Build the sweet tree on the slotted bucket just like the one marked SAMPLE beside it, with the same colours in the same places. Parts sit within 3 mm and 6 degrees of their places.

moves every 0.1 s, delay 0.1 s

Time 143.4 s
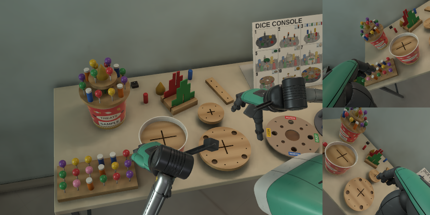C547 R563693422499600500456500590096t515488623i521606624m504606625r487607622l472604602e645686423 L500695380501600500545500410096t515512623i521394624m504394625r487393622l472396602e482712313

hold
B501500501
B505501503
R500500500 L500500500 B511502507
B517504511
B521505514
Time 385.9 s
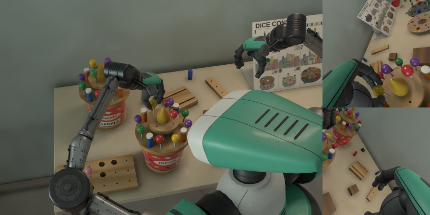C547 R571690473500600500433500574053t515513624i524580625m507581625r490540566l479539559e649699464 L496712457505600499437503422018t515470624i524438625m506437625r490457556l478458551e450691366

hold
Lt502490497i498506498m500504498
Lt502491498i498505499
Lm500503499
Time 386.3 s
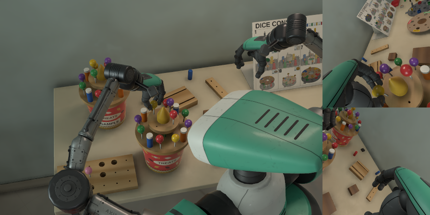C547 R571690473500600500433500574053t515513624i524580625m507581625r490540566l479539559e649699464 L496712457505600499437503422018t515470624i524438625m506437624r490457556l478458551e450691366

Lt501491498i499506499
Lt501489497i499507498m500504499
Lt501488497i499508498m500505498
hold
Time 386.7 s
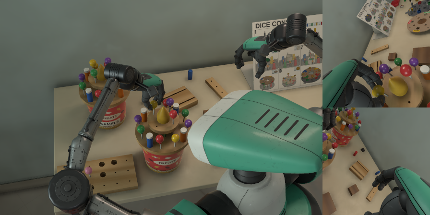C547 R571690473500600500433500574053t515513624i524580625m507581625r490540566l479539559e650699464 L496712457505600499437503422018t515470624i523438626m506437625r490457556l478458551e450691366

hold
hold
hold
hold
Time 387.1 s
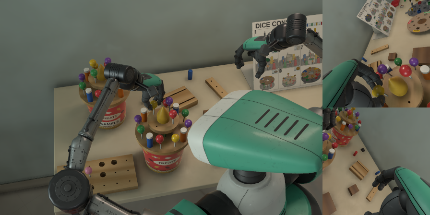C547 R571690473500600500433500574053t515513624i524580625m507581625r490540566l479539559e649699464 L496712457506600499437503422017t515470624i524438626m506438624r490457556l478458551e450691366

hold
Lt500489497i499506498m500504499
Lt500491498i499505498m500503499
Lt500497499i500502499m500501499
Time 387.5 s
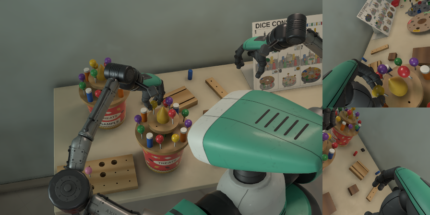C547 R571690473500600500433500574053t515513624i524580625m507581625r490540566l479539559e649699464 L496712457506600499437503422018t515470624i524438626m506437625r490457556l478458551e450691366

Lt501500500i500499500m500500499
Lt501501500m500499500
Lt500502500i500498500m500498500
Lt500502500i500498500m500497500
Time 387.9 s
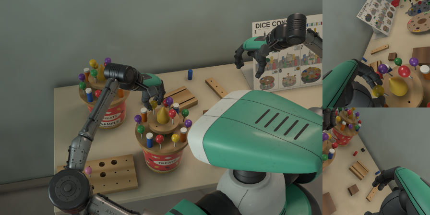C547 R571690473500600500433500574053t515513624i524580625m507581625r490540566l479539559e649699464 L496712457505600499437503422021t515472624i524437626m506436624r490457556l478458551e450691366

Lt500505500i500494500m500495500r500500501l500500501
Li500493500m500495501r500500503l500501504
Li500495500r500501504l500501503
Lr500502507l501502505
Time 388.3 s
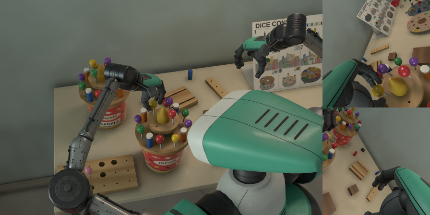C547 R571690473500600500433500574053t515513624i524580625m507581625r490540566l479539559e649699464 L496712457505600499437503422031t515476624i524430626m506431625r490458558l478459553e450691366

Lm500499500l501500503
Lr500501505l500500503
L500498499r500500502l500500502
L500489499r500500502
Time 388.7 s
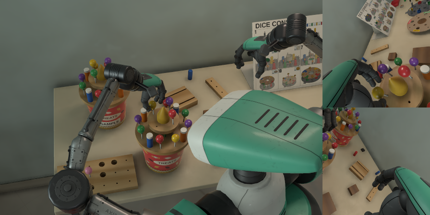C547 R571690473500600500433500574053t515513624i524580625m507581625r490540566l479539559e649699464 L496712457505600499437503422033t515477624i524429626m506430625r490460565l478460557e450691366

L499478499
L494470497500498500500l501500501e503486497
L487470492500496500500e501485492
L474489485500494501500e493497478
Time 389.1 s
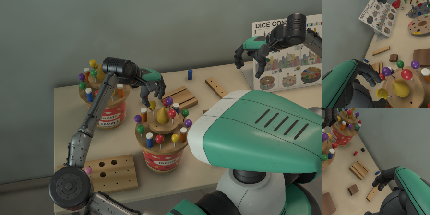C547 R571690473500600500433500574053t515513624i524580625m507581625r490540566l479539559e649699464 L494704456506600499438503421033t515477624i524429626m506429625r490460566l479460559e451687365

L463514478500494501500l500501501e486512469
L456530475500494501500e484518462
L456533475500495501500
L457532475500495501500
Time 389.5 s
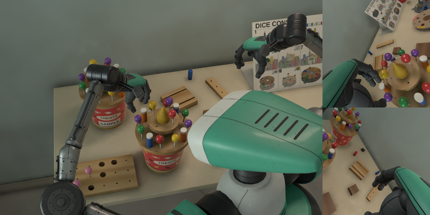C547 R571690473500600500433500574053t515513624i524580625m507581625r490540566l479539559e649699465 L479709447504600500445502416033t515477624i524429626m506429625r490460566l478461560e445692351

L458533475499495501500
L457533475499495501500
L457533475500495501500e498513465
L457533475500495501500e500512466
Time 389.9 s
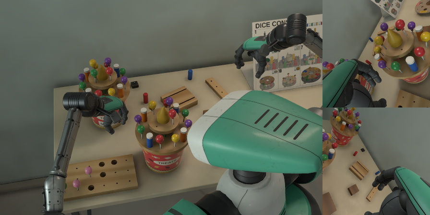C547 R571690473500600500433500574053t515513624i524580625m507581625r490540566l479539559e649699465 L462722437503600500451501413033t515477624i524429626m506429625r490460566l478461560e443700336

L458531475500495501500
L457532476499495501500
L456532476500494501500
L457533476500494501500
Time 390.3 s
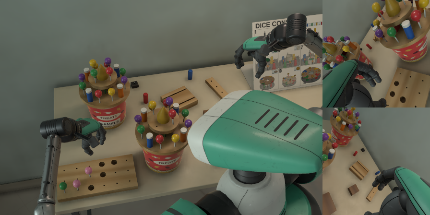C547 R571690473500600500433500574053t515513624i524580625m507581625r490540566l479539559e649699464 L445735427502600500458501409033t515477624i524429626m506429625r490460566l478461560e444705325

L458532475500495501500
L462529478500496501500
L466525480500496501500
L472521484499496501500
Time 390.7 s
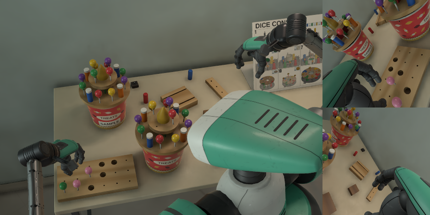C547 R571690473500600500433500574053t515513624i524580625m507581625r490540566l479539559e649699464 L429748417501600500464501407033t515477624i524429626m506429625r490460566l478461560e446709318

L477517487499497501500
L486510492500498501500
L494504497
hold
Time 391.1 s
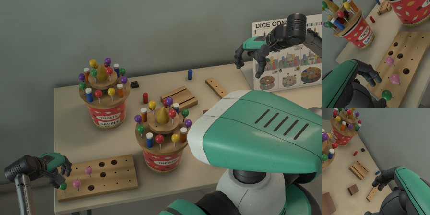C547 R571690473500600500433500574053t515513624i524580625m507581625r490540566l479539559e649699464 L421754413500600500467500406033t515477624i524429626m506429625r490460566l478461560e446710317

hold
hold
hold
L501509499e500498499
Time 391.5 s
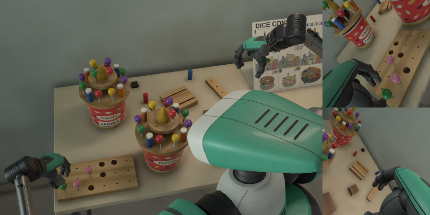C547 R571690473500600500433500574053t515513624i524580625m507581625r490540566l479539559e649699464 L421754413500600500468500405033t515477624i524429626m506429625r490460566l478461560e446710317

L501518499
L501522499
L501519500
L501512500
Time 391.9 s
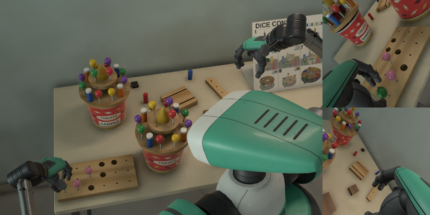C547 R571690473500600500433500574053t515513624i524580625m507581625r490540566l479539559e649699465 L421762413500600500467500405033t515477624i524429626m506429625r490460566l478461560e446711316

hold
L500500500
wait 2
Lt500496500i500506500m500505500
hold
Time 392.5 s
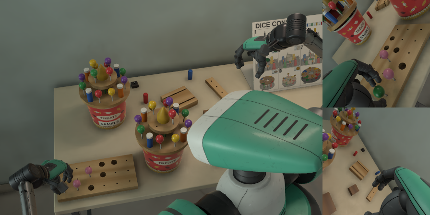C547 R571690473500600500433500574053t515513624i524580625m507581625r490540566l479539559e649699465 L421763413500600500467500405031t515476624i524430626m506431625r490460566l478461560e446711316

Lt500496500i500506500m500505500
Lt500496500i500505500m500505500
Li500503500
Lt500496500
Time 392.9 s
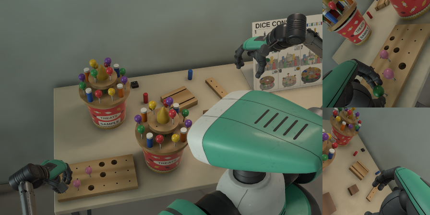C547 R571690473500600500433500574053t515513624i524580625m507581625r490540566l479539559e649699465 L421763413500600500467500405020t515472624i524437626m506437625r490460566l478461560e446711316

Lt500496499i499503499m500501499r500500499l501500499
Lt500491497i499505498m500504498r500500497l501499498
Lt501487496i499507497m500506497l501500497
Lr500500497l501500497
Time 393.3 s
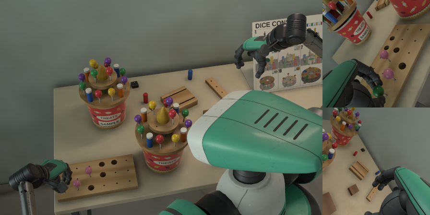C547 R571690473500600500433500574053t515513624i524580625m507581625r490540566l479539559e649699465 L421763413500600500467500405018t515470624i524438625m506437625r490460564l479461558e446711316

L500495500t501487497i499507499m500506498r500500497
L500486500i499507499r500500497l501500498
L500475500500499500500r500500497l500500498
L500466499500497500500t501488497r500500497l500500498
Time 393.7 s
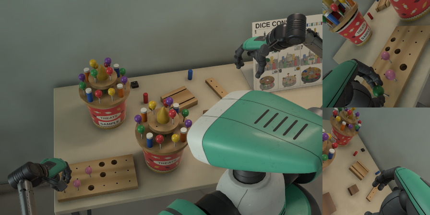C547 R571690473500600500433500574053t515513624i524580625m507581625r490540566l479539559e649699465 L421760413500600500468500405017t515470624i524438626m506437625r490460561l479461555e446711316

L501457500500495500500t501490497i499506498l500500498
L502450500500493500500t501491497i499505498m500505498r500499497l500499498
L510447501500492500500t501492498
L523451502500491500500i499504499m500504499l500499499e502486495
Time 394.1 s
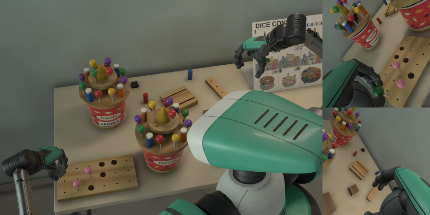C547 R571690473500600500433500574053t515513624i524580625m507581625r490540566l479539559e649699465 L423739413500600500476500403018t515471624i524439625m506438625r490459558l479460552e447707315

L537460504499490500500t501490497i499505498m500505498r500499499l500499499
L547471505499490500500t501488497
L553478506500491500500t501489497r500499499l500499499
L554481507500491500500t502488497i499506499r500499499
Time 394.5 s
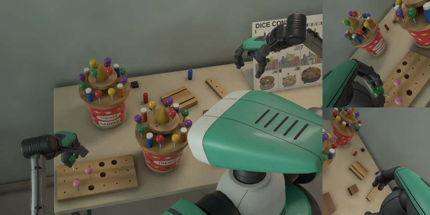C547 R571690473500600500433500574053t515513624i524580625m507581625r490540566l479539559e649699465 L440726415500600500490500401018t515470624i524439625m507438625r490458557l478459551e448703313

L553481509500491499500t502487497m499506498
L553481512500491499500i499507498r499499499
L552481516500491499500t501488497e494486522
L551480519500491500500t501490497i499506498m500505498e494480529
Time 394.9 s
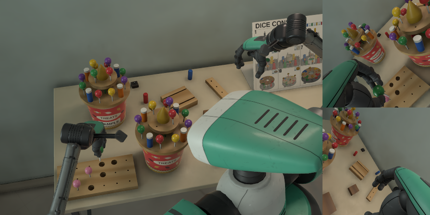C547 R571690473500600500433500574053t515513624i524580625m507581625r490540566l479539559e649699465 L461719420500600500502500400017t516470624i524439625m506438625r490457556l478458551e446699318

L549481523500491500500t501491497i499505498m500504498
L548480526500491500500t501492498i499504499
L546482529500491499500m500503499
L545481531500491499500t501489497i499505498m500504498
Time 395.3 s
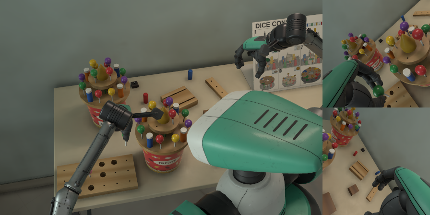C547 R571690473500600500433500574053t515513624i524580625m507581625r490540566l479539559e649699465 L480711430500600500515500401018t516471624i524438625m506438625r490457556l478458551e445690335

L542482531500492500500e511472550
L539483529500492500500t501488497i499506498m500505498e515472545
L531489522501493500500t501487496i498507498m500506498
L521498514t501486496
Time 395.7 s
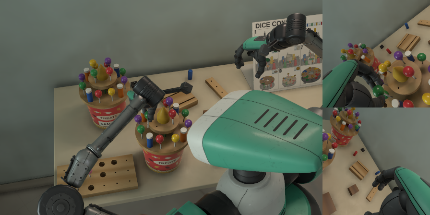C547 R572690473500600500433500574053t515513624i524580625m507581625r490540566l479539559e649699465 L496705442500600499526499403017t516470624i524439625m506438625r490457556l478458551e450679354

L511504508501498500500i498508498m500507498
hold
hold
Lt500488497i499507498m500506498
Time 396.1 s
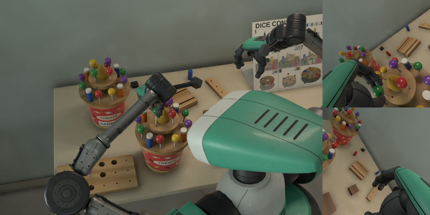C547 R571690473500600500433500574053t515513624i524580625m507581625r490540566l479539559e649699465 L498706444500600500527500404017t516470624i524439625m506438625r490457556l478458551e451679357

hold
Lt500490497i499506498m500505498
L500502499501500499500t501490498i499505499
L500504498502500497500t501491498m500504498
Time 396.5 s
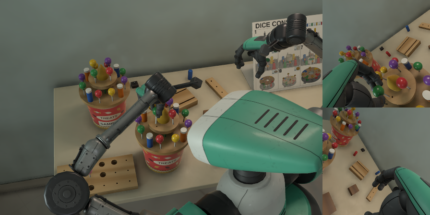C547 R571690473500600500433500574053t515513624i524580625m507581625r490540566l479539559e649699465 L498706444501600501527500404018t515471624i524439625m506438625r490457556l478458551e451679357

L500505497502500496500
L501505497502500497500t500492498i499504499
L500505499501500498500t500493498m500503499
L499505500i500503499r500500501l501500501
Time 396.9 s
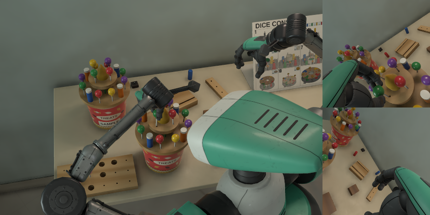C547 R571690473500600500433500574053t515513624i524580625m507581625r490540566l479539559e649699465 L499708443505600503527502404018t515471624i524439626m507438625r490457556l478458551e450681355

L498505501
L498505500t501494499r500500502
L499505500t501493499l500501501
L500505500i499504499
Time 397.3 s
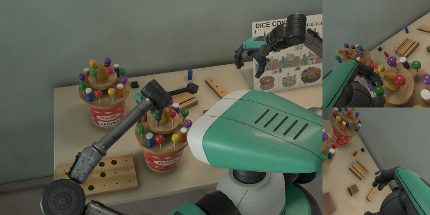C547 R571690473500600500433500574053t515513624i524580625m507581625r490540566l479539559e649699465 L498710444505600503527502404018t515471624i524439626m507438625r490458558l478459552e449683354

L501505500t501492498
L502504499t501493498i499503499
L501503499t500494498
Lt500495499m499503499r500501501l501500501
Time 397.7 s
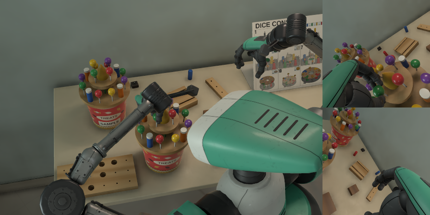C547 R571690473500600500433500574053t515513624i524580625m507581625r490540566l479539559e649699465 L498712444505600503527502404018t516471624i524438626m507438625r490458558l478459552e449683354

Lt500493498
Lt501491498i499504499m500504499
Lr500499498l500499499
Lt500495499i500502499m500502499r500499499l500500499
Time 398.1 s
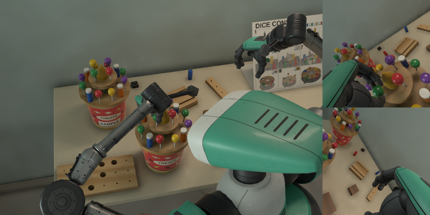C547 R571690473500600500433500574053t515513624i524580625m507581625r490540566l479539559e649699465 L498712444505600503527502404018t515471624i524438626m506438625r490458559l478459553e449683354

Lt500501500i500501500m499500500r500500501l500501500
Li500499500m499499500r500501501l500501501
Lt500502500i500498500m500498500
Lt500502500i500497500m500497500
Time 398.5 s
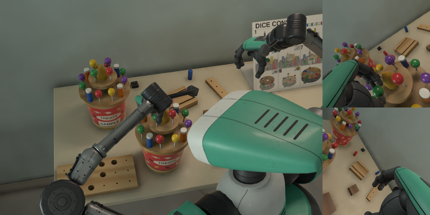C547 R571690473500600500433500574053t515513624i524580625m507581625r490540566l479539559e649699465 L498712444505600503527502404021t515473624i524437626m505436625r490458559l478460553e449683354

Lt500503500i500497500m500497500
Lt500505500i500493500m500494500r500500502l501500502
Lt500503500r500500503l500500503
Lr500500504l500500503
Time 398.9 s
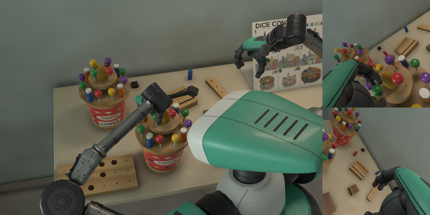C547 R571690473500600500433500574053t515513624i524580625m507581625r490540566l479539559e649699465 L498712444505600503527502404032t515477624i524431626m506430625r490459561l478460555e449683354

Lm501499500l500500503
Lr500500502
L500499500r500500502
L500493500l501500501
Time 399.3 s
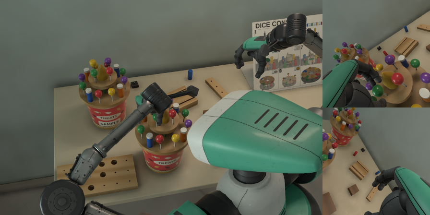C547 R571690473500600500433500574053t515513624i524580625m507581625r490540566l479539559e649699465 L498712444505600503527502404033t515477624i524429626m507430625r490459564l478460558e449683354

L500483500
L496477495r500501501
L488477486500501501500l500501501
L478486475r500501501e494502470
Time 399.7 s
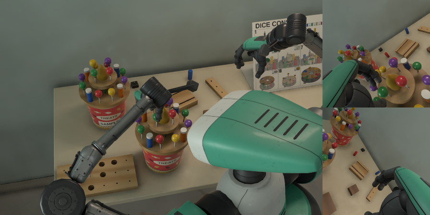C547 R572690473500600500433500574053t515513624i524580625m507581625r490540566l479539559e649699465 L496705441505600503527502404033t515477624i524429626m507430625r490459565l479460559e449682352

L468499466499501501500e490511456
L463509460499502501500e491518448
L462513459
L463513459499502501500
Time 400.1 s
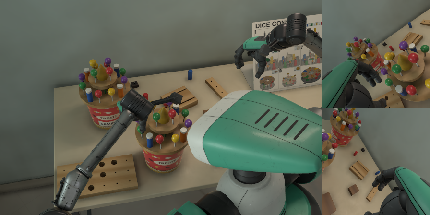C547 R571690473500600500433500574053t515513624i524580625m507581625r490540566l479539559e649699465 L483706426504600503525502403033t515477624i524429626m507430625r490460566l478461559e446688333

L463513459
L463513459498502501500
L462513459
L462513459499502501500
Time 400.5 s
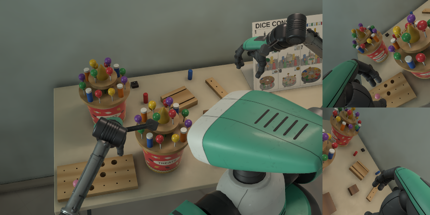C547 R571690473500600500433500574053t515513624i524580625m507581625r490540566l479539559e649699465 L470711412502600502523501403033t515477624i524429626m507430625r490460566l478461559e447696316

L462512459499501501500
L465512461499501501500
L468511465499501501500
L473509471499501501500
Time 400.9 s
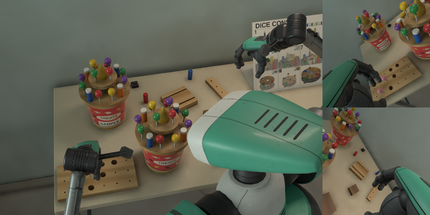C547 R571690473500600500433500574053t515513624i524580625m507581625r490540566l479539559e649699465 L454717394501600501521501402033t515477624i524429626m507430625r490460566l478461559e458704293

L478507477499501501500
L486504485
L493502493
hold
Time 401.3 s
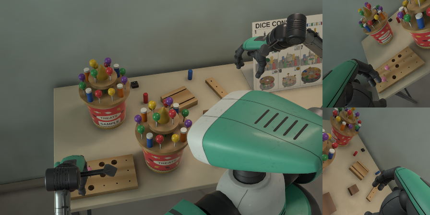C547 R571690473500600500433500574053t515513624i524580625m507581625r490540566l479539559e649699465 L448719387500600500520500402033t515477624i524429626m507430625r490460566l478461559e463706288

hold
hold
hold
hold
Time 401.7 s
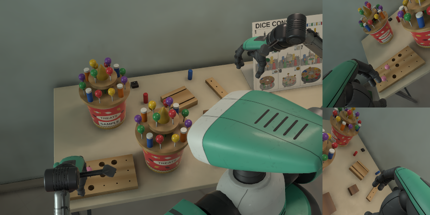C547 R571690473500600500433500574053t515513624i524580625m507581625r490540566l479539559e649699465 L447719387500600500520500402033t515477624i524429626m507430625r490460566l478461559e463706288

hold
hold
hold
hold
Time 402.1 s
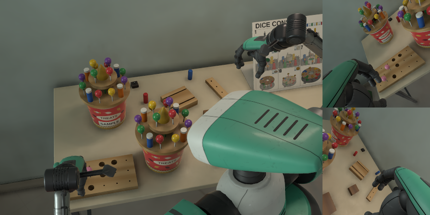C547 R571690473500600500433500574053t515513624i524580625m507581625r490540566l479539559e649699465 L447719387500600500520500402033t515477624i524429626m507430625r490460566l478461559e463706288

done
